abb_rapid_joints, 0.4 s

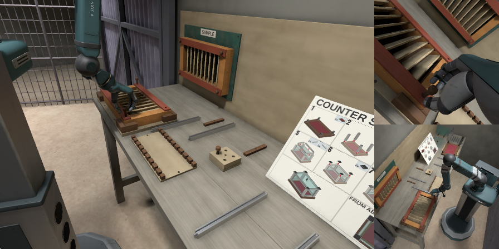R joints 63 55 136 -49 2, 249 -340 89, 3 -1 -100, 42 -91 2, 28, tips 15 26 124, 24 70 125, 6 68 125. Torso joints 870. Base. Camera -598 -374 482, 84 -24 -49, -25 -97 3
MoveAbsJ [63.4,55.4,135.6,-49.4,2.2], vmax, fine, tool0;
g_MoveTo 28.2;
Set_thumb [14.8,25.6,124.2];
Set_index [23.8,70.0,125.1];
Set_middle [6.0,67.5,124.9];
Set_torso [869.9];
Set_base [0.0,0.0,0.0];

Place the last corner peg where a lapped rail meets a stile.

MoveAbsJ [63.9,50.7,137.4,-46.6,2.2], vmax, fine, tool0;
g_MoveTo 28.4;
Set_thumb [14.9,25.3,124.6];
Set_index [23.6,68.4,125.7];
Set_middle [6.0,68.6,124.9];
Set_base [-0.1,0.0,0.0];
